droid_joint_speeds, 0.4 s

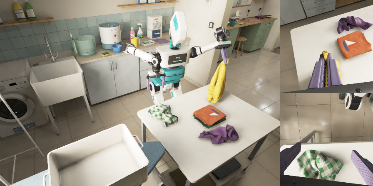R joints -21 125 30 112 -58 83 -145, 385 -331 165, 0 0 -100, 0 100 0, 128. L joints 128 44 -84 94 -88 95 -129, 535 216 385, 62 -4 -78, -2 -100 3, 5. Torso joints 260. Base. Camera 1493 -814 952, -78 24 -57, 31 95 -3

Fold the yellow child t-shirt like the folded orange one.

[0.00, 0.00, 0.00, 0.00, 0.00, 0.00, 0.00, 0.00, 0.14, 0.05, 0.27, 0.06, -0.04, -0.20, -0.32, 1.00, 0.000, 0.000, 0.000, 0.000]
